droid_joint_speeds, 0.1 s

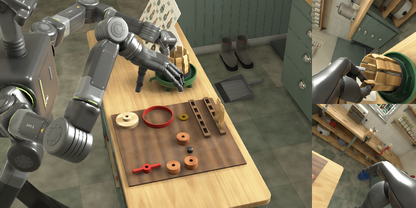R joints 111 44 -64 101 -102 104 -134, 458 -204 514, 7 -5 -100, 99 9 7, 96, tips 15 -12 123, 21 106 124, 4 106 125, -13 107 122, -28 104 102. L joints 68 71 -76 104 33 -90 64, 456 507 179, -16 38 -91, -80 -59 -10, 0, tips 17 -35 124, 17 -53 126, 6 -45 62, -10 -43 56, -22 -42 51. Torso joints 382. Base. Camera 524 -1361 1357, -5 79 -62, 100 4 -4

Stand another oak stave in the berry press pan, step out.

[0.00, 0.00, 0.00, 0.00, 0.00, 0.00, 0.00, 0.00, 0.000, 0.000, 0.000, 0.000, 0.000, 0.000, 0.000, 0.000, 0.000, 0.000, 0.000, 0.000, 0.000, 0.000, 0.000, -0.04, 0.02, -0.01, 0.04, -0.02, 0.04, 0.02, 1.00, 0.000, 0.000, 0.000, 0.000, 0.000, 0.000, 0.000, 0.000, 0.000, 0.000, 0.000, 0.000, 0.000, 0.000, 0.000, 0.000, 0.000, 0.000, 0.00]
